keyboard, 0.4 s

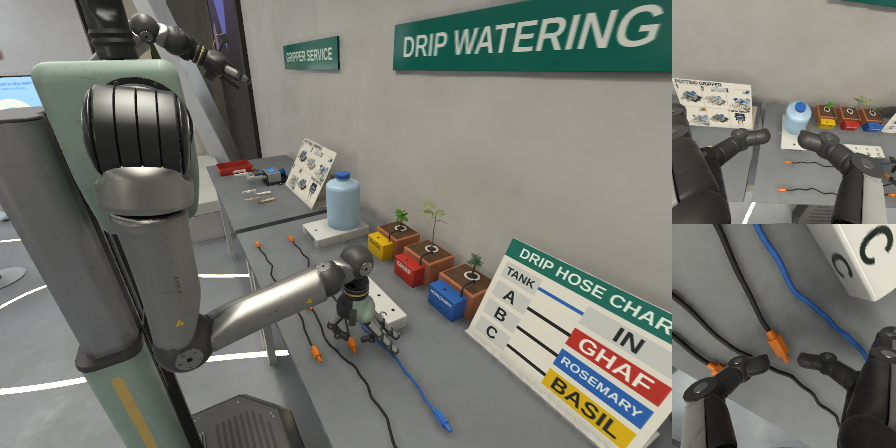R 28 624 570, -2 100 -3, 98 1 -19, 28, tips 0 -24 129, 23 101 131, 0 22 130, -23 100 131. L -297 52 1160, 76 53 37, 44 -2 -90, 28, tips 0 24 129, 23 -102 129, 0 -22 131, -23 -102 129. Base. Camera 1452, -1 46 89, 100 3 0

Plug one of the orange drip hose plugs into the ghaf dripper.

R> d4 f1 s1
